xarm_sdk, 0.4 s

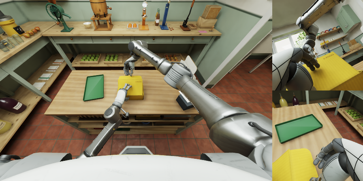R 703 62 957, -52 1 -86, 58 74 -34, 30, tips 15 28 134, 24 74 135, 6 74 136, -12 74 131. L 557 55 899, 69 -35 -63, -65 8 -76, 79, tips 11 -3 134, 26 -98 136, 7 -99 135, -11 -43 71. Base. Head 0 52. Camera 131 2 1474, 61 0 -79, 0 -100 0
right.set_servo_cartesian([703.2, 62.4, 957.0, -158.5, -23.1, 133.5])
right.set_gripper_position(245)
right.move_thumb(14.8, 27.6, 134.1)
right.move_index(24.5, 73.7, 135.3)
right.move_middle(6.4, 73.7, 135.8)
right.move_ring(-11.5, 74.4, 131.3)
left.set_servo_cartesian([557.0, 55.1, 898.8, -129.7, -10.1, -108.6])
left.set_gripper_position(647)
left.move_thumb(10.8, -3.4, 134.3)
left.move_index(25.7, -97.8, 135.7)
left.move_middle(6.9, -99.3, 135.1)
left.move_ring(-10.7, -43.2, 71.3)
base.move(0.0, 0.0, 0.0)
head.move(0.0, 52.1)

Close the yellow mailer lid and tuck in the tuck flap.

right.set_servo_cartesian([694.4, 65.6, 932.3, -159.6, -22.5, 135.8])
right.set_gripper_position(247)
right.move_thumb(14.8, 27.4, 134.1)
right.move_index(24.5, 74.0, 135.4)
right.move_middle(6.4, 73.7, 135.9)
right.move_ring(-11.6, 74.3, 131.3)
left.set_servo_cartesian([556.8, 54.5, 898.2, -129.8, -10.2, -108.6])
left.set_gripper_position(638)
left.move_thumb(11.2, -2.9, 134.2)
left.move_index(25.6, -98.0, 135.7)
left.move_middle(6.3, -97.0, 135.1)
left.move_ring(-10.6, -43.2, 71.4)
base.move(0.0, 0.1, 0.0)
head.move(0.0, 51.9)
